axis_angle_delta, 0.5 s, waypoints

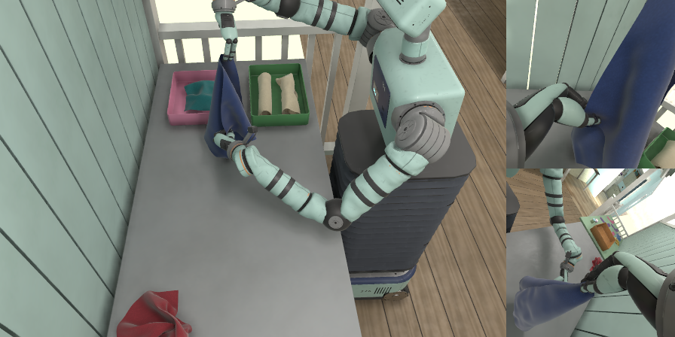R 541 -33 424, 14 0 -99, -17 99 -3, 0, tips 12 34 106, 17 42 105, 2 42 106. L 560 -5 165, -16 -91 -38, -99 17 0, 0, tips 11 -33 105, 16 -40 105, 3 -41 106. Base. Camera 483 920 1067, 0 -65 -76, -100 2 -2

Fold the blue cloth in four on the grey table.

right position: -0.6 -1.0 -0.2; rotation: 0.09 -0.96 -0.25 0.8; thumb: 0.2 1.7 -0.6; index: -0.1 -1.0 -0.4; middle: 0.1 -0.5 -0.3
left position: -0.9 5.0 2.0; rotation: 0.93 -0.35 0.10 13.3; thumb: 0.3 -1.6 -0.6; index: 0.1 0.9 -0.5; middle: 0.1 0.5 -0.3
base: 0.0 0.0 0.0
